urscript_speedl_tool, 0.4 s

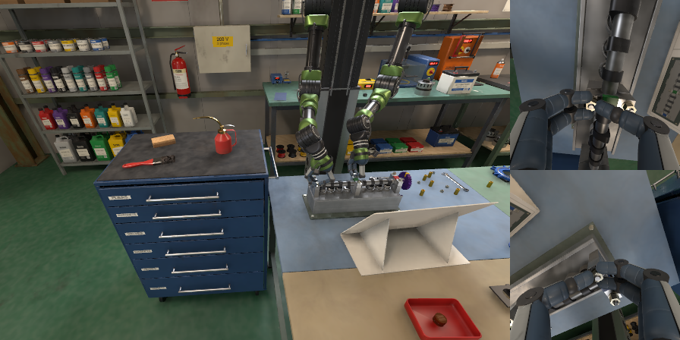R 263 649 847, -1 100 1, -92 -1 39, 3, tips 0 -10 128, 12 10 130, -12 10 131. L 443 649 905, 1 100 2, 10 1 -100, 1, tips 0 8 129, 12 -12 131, -12 -8 130. Base. Camera 802, -1 56 83, 100 2 0

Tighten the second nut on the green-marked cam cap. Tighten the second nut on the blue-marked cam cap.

speedl(in_tool([0.004, 0.002, 0.003, 0.02, 0.00, 0.77]), a=5) # right
rq_move(255) # right
set_thumb([0.000, 0.005, -0.001]) # right
set_index([0.000, 0.000, 0.000]) # right
set_middle([0.000, 0.000, 0.000]) # right
speedl(in_tool([0.000, -0.004, 0.002, 0.00, -0.01, 0.75]), a=5) # left
rq_move(255) # left
set_thumb([0.000, 0.000, 0.000]) # left
set_index([0.000, 0.000, 0.000]) # left
set_middle([0.000, 0.000, 0.000]) # left
set_base([0.000, 0.000, 0.000])
